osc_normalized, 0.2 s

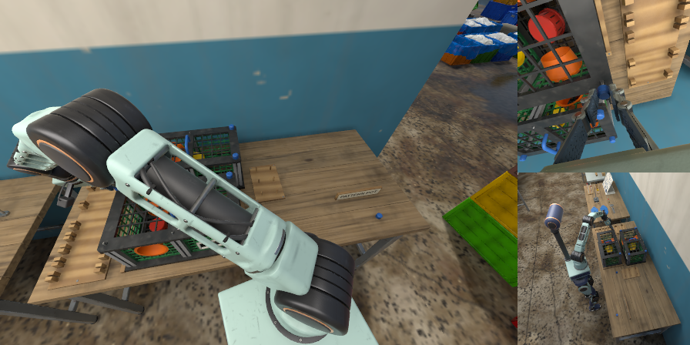R 559 441 247, 40 -7 -91, 17 99 0, 23. Base. Head -20 50. Camera -8 109 819, 60 -22 -77, -34 -94 0

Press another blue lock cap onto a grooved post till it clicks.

[-0.004, 0.000, -0.057, 0.000, 0.000, 0.000, 0.87, 0.000, 0.000, 0.000, 0.000, 0.000]
